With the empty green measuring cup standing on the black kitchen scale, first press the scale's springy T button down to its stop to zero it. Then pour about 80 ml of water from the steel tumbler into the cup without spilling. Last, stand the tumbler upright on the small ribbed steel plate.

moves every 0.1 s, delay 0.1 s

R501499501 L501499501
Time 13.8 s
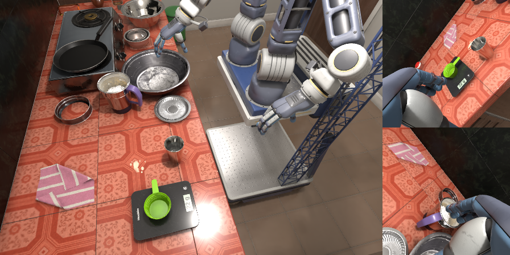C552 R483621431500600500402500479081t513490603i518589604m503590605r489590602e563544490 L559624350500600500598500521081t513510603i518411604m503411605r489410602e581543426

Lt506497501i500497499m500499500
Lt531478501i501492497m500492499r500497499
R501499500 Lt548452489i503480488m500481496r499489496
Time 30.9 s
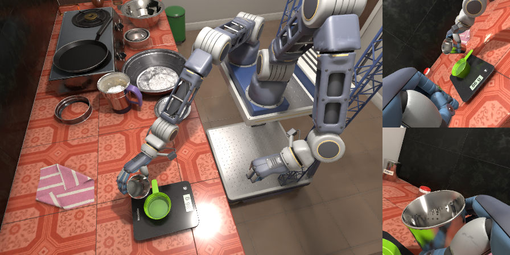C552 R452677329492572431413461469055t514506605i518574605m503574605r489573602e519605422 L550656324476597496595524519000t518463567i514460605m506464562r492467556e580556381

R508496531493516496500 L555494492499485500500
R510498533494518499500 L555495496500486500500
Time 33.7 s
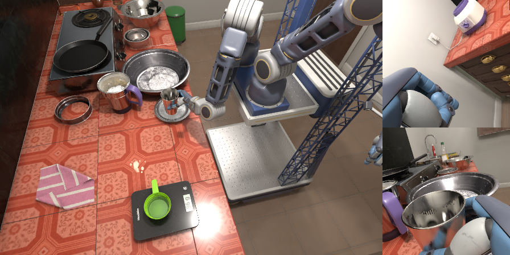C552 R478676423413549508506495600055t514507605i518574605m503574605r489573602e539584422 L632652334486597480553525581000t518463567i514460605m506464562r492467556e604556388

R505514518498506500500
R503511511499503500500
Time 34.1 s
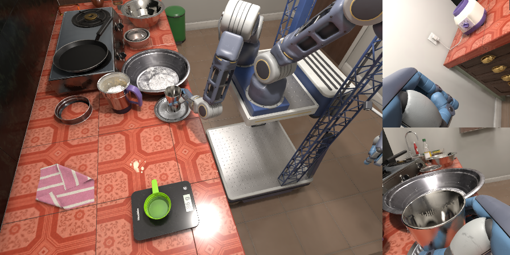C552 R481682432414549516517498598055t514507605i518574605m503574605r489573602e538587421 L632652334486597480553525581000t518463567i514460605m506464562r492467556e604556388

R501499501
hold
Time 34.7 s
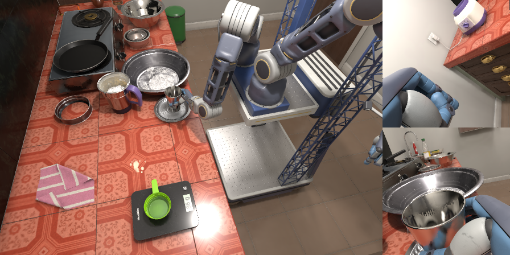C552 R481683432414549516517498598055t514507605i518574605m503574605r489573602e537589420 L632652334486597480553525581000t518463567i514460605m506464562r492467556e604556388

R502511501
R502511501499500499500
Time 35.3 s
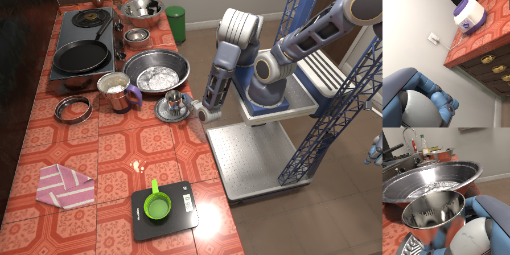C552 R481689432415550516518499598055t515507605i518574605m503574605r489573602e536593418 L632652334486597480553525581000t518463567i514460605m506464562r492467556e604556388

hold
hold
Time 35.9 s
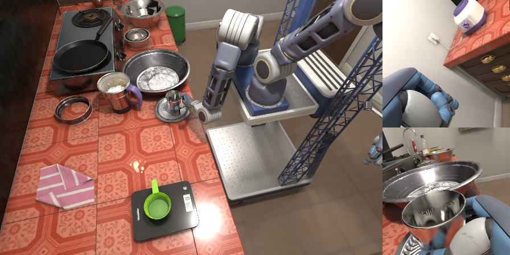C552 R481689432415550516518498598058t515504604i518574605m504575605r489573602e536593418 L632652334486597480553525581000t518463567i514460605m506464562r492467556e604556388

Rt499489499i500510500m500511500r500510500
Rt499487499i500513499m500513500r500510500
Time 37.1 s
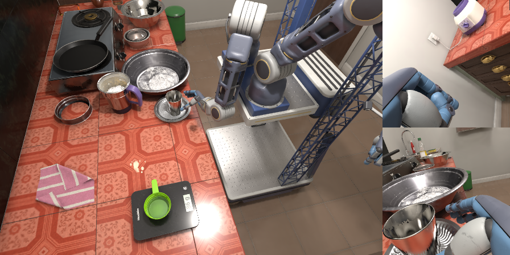C552 R495681429415550515517499599081t513490603i518589604m504590605r489590602e544585421 L632652334486597480553525581000t518463567i514460605m506464562r492467556e604556388

R522476498
R515483499
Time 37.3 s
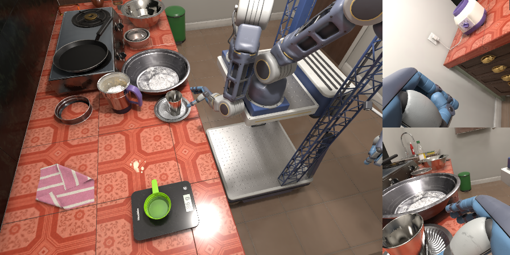C552 R501674428415550515517499599081t513490603i518589604m504590605r489590602e548579423 L632652334486597480553525581000t518463567i514460605m506464562r492467556e604556388

R508490499
hold
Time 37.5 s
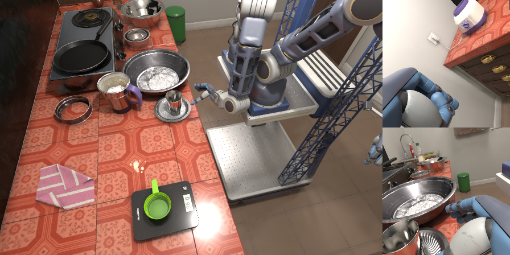C552 R505671428415550516517499598081t513490603i518589604m504590605r489590602e550576425 L632652334486597480553525581000t518463567i514460605m506464562r492467556e604556388

R501499501
hold
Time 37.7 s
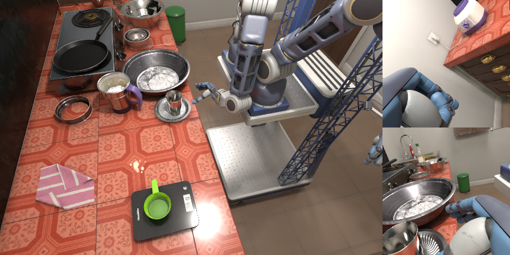C552 R505670428415550516517499598081t513490603i518589604m504590605r489590602e550576426 L632652334486597480553525581000t518463567i514460605m506464562r492467556e604556388

hold
hold
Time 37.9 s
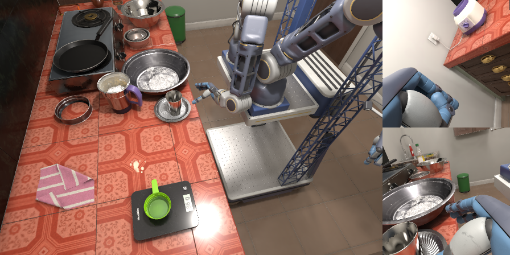C552 R506670428415550516517499598081t513490603i518589604m504590605r489590602e550576426 L632652334486597480553525581000t518463567i514460605m506464562r492467556e604556388

hold
hold
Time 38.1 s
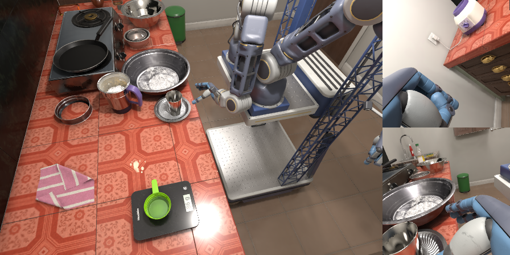C552 R506670428415550516517499598081t513490603i518589604m504590605r489590602e550576426 L632652334486597480553525581000t518463567i514460605m506464562r492467556e604556388

hold
hold
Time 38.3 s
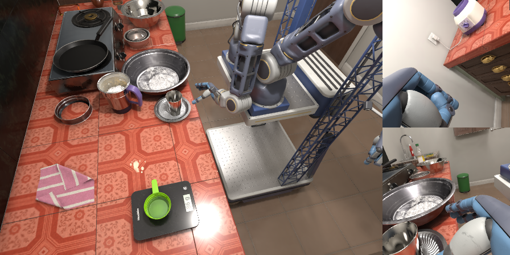C552 R506670428415550516517499598081t513490603i518589604m504590605r489590602e550576426 L632652334486597480553525581000t518463567i514460605m506464562r492467556e604556388

hold
hold
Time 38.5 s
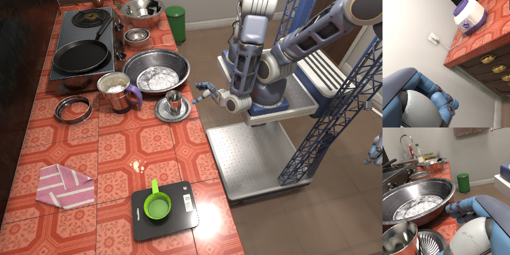C552 R506670428415550516517499598081t513490603i518589604m504590605r489590602e550576426 L632652334486597480553525581000t518463567i514460605m506464562r492467556e604556388

hold
hold
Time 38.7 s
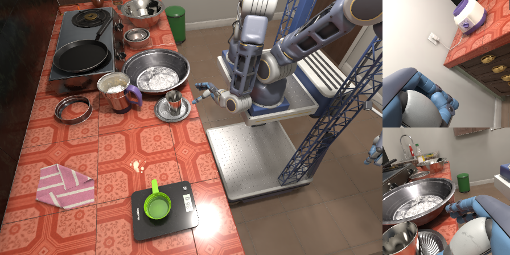C552 R506670428415550516517499598081t513490603i518589604m504590605r489590602e550576426 L632652334486597480553525581000t518463567i514460605m506464562r492467556e604556388

hold
hold
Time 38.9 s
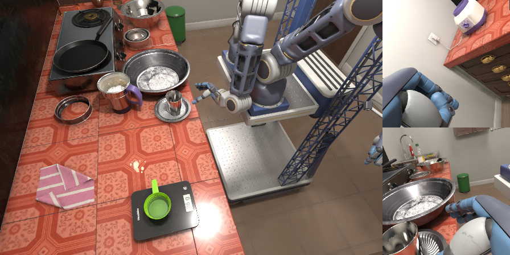C552 R505670428415550516517499598081t513490603i518589604m504590605r489590602e550576426 L632652334486597480553525581000t518463567i514460605m506464562r492467556e604556388

hold
hold
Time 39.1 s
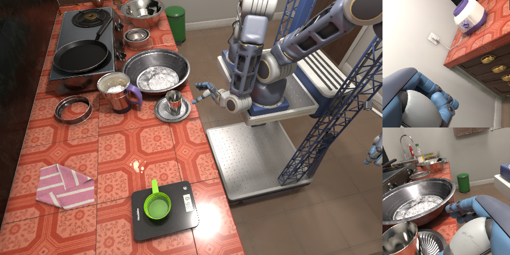C552 R505670428415550516517499598081t513490603i518589604m504590605r489590602e550576426 L632652334486597480553525581000t518463567i514460605m506464562r492467556e604556388

hold
hold
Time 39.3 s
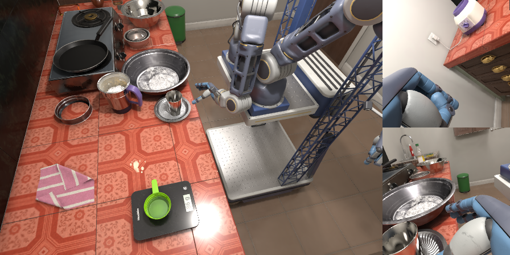C552 R506670428415550516517499598081t513490603i518589604m504590605r489590602e550576426 L632652334486597480553525581000t518463567i514460605m506464562r492467556e604556388

hold
hold
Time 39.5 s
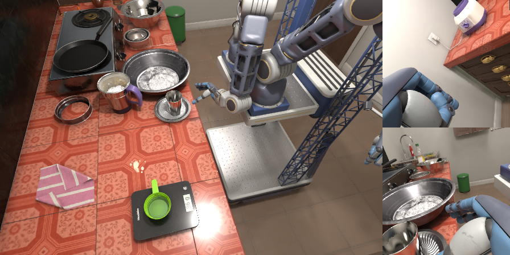C552 R506670428415550516517499598081t513490603i518589604m504590605r489590602e550576426 L632652334486597480553525581000t518463567i514460605m506464562r492467556e604556388

hold
hold
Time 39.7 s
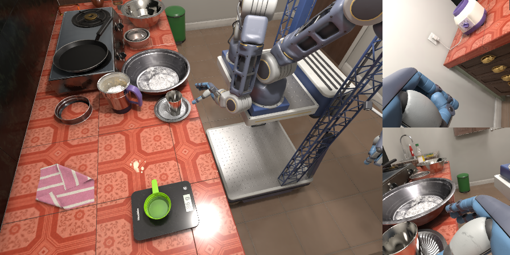C552 R505670428415550516517499598081t513490603i518589604m504590605r489590602e550576426 L632652334486597480553525581000t518463567i514460605m506464562r492467556e604556388

hold
hold
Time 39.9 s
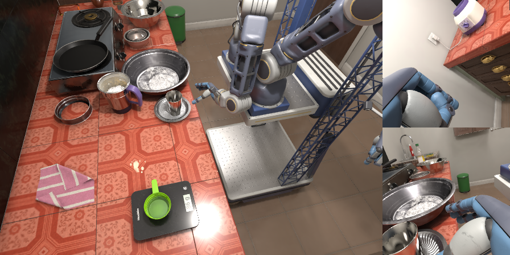C552 R505670428415550516517499598081t513490603i518589604m504590605r489590602e550576426 L632652334486597480553525581000t518463567i514460605m506464562r492467556e604556388

hold
hold
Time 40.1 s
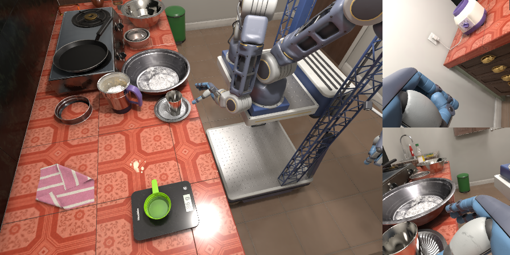C552 R505670428415550516517499598081t513490603i518589604m504590605r489590602e550576426 L632652334486597480553525581000t518463567i514460605m506464562r492467556e604556388

hold
hold
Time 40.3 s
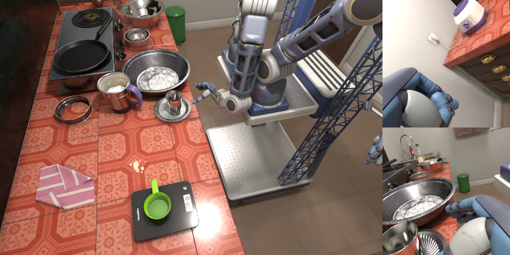C552 R505670428415550516517499598081t513490603i518589604m504590605r489590602e550576426 L632652334486597480553525581000t518463567i514460605m506464562r492467556e604556388

done
